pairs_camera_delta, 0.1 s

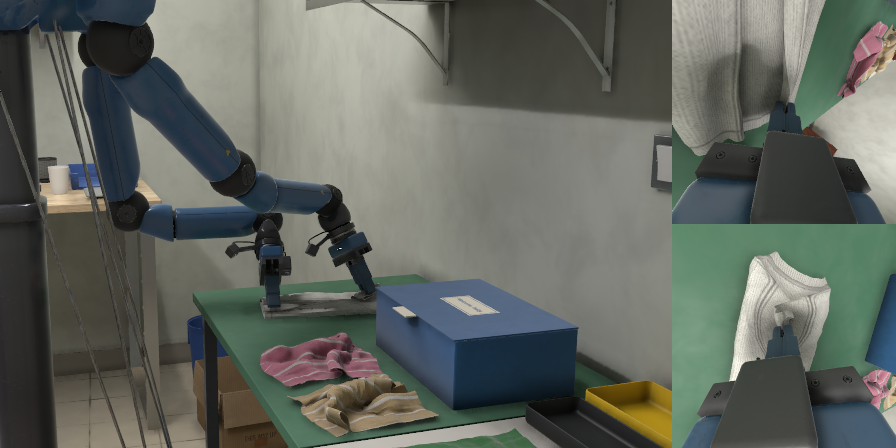R 72 147 1952, 42 90 -5, 53 -29 -80, 3. L -138 176 1876, 11 83 -55, 12 -56 -82, 4. Base. Camera 1334, 0 -98 -18

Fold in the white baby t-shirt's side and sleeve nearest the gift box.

R: position x=+0 y=+2 z=+1 rotation rx=-0.1 ry=-1.0 rz=-0.5 grip=-3 | L: position x=+0 y=+1 z=+0 rotation rx=-0.6 ry=+0.0 rz=-0.2 grip=-1 | base forward=+0 left=+0 turn_left=+0.0
